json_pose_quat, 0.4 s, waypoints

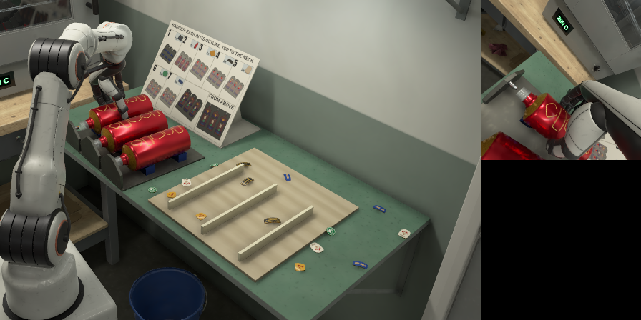R 507 543 71, 25 -18 -95, -7 98 -20, 76, tips 21 17 177, 30 114 178, 6 114 178, -18 111 173, -39 111 155. Base. Camera -172 -921 949, 53 65 -55, 80 -60 7
{"arm": {"position": [0.507, 0.543, 0.071], "rotation": [0.121, -0.048, 0.987, -0.095], "gripper": 0.076, "thumb": [0.021, 0.017, 0.177], "index": [0.030, 0.114, 0.178], "middle": [0.006, 0.114, 0.178], "ring": [-0.018, 0.111, 0.173], "little": [-0.039, 0.111, 0.155]}, "base": [0.000, 0.000, 0.000]}

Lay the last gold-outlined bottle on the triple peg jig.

{"arm": {"position": [0.485, 0.541, 0.074], "rotation": [0.121, -0.048, 0.987, -0.096], "gripper": 0.061, "thumb": [0.022, 0.049, 0.172], "index": [0.029, 0.097, 0.176], "middle": [0.006, 0.104, 0.176], "ring": [-0.018, 0.107, 0.172]}}
